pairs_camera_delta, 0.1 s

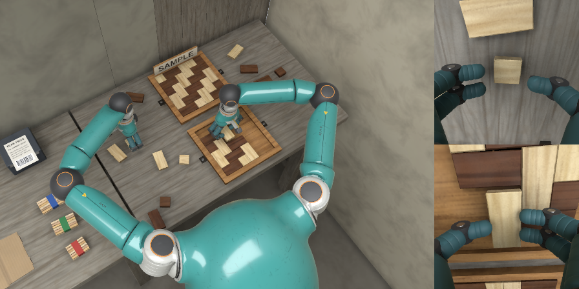R 30 -47 1595, -5 47 88, -83 47 -29, 28, tips 0 -24 130, 12 21 131, -12 21 131. L -312 -18 1569, -5 47 88, -56 -74 37, 44, tips 0 31 130, 12 -30 131, -12 -30 131. Base. Camera 1423, 5 -47 -88

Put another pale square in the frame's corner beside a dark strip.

R: position x=+0 y=+3 z=+8 rotation rx=+0.0 ry=+0.0 rz=-0.1 grip=-15 thumb thumb_x=+0 thumb_y=+6 thumb_z=-3 index index_x=+0 index_y=-4 index_z=-2 middle middle_x=+0 middle_y=-6 middle_z=-3 | L: position x=+0 y=+0 z=+1 grip=+1 thumb thumb_x=+0 thumb_y=+0 thumb_z=+0 index index_x=+0 index_y=+1 index_z=+0 middle middle_x=+0 middle_y=+1 middle_z=+0
